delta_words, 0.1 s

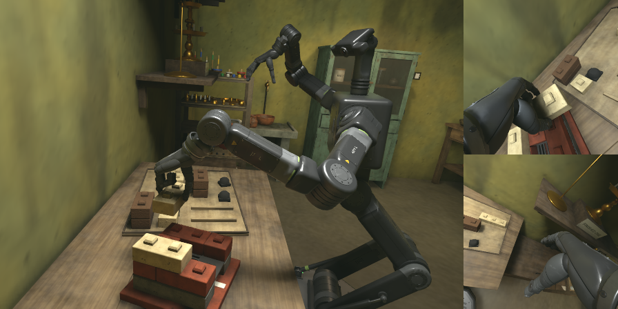R 139 84 1378, 0 100 0, -97 0 23, 96, tips 15 -12 123, 21 106 124, 4 106 125, -13 107 122, -28 104 102. L -125 345 698, 0 100 1, 97 0 -24, 33, tips 15 -14 124, 15 -80 125, 6 -45 63, -10 -43 56, -22 -41 51. Base. Camera 1324, 2 31 95, 100 -8 0

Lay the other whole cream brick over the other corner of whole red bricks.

R right 0 tipaway 0 L right 7 up 3 near 43 cw 3 close 15t501478496i502522496m500501501r500500500l500500500 B500500500
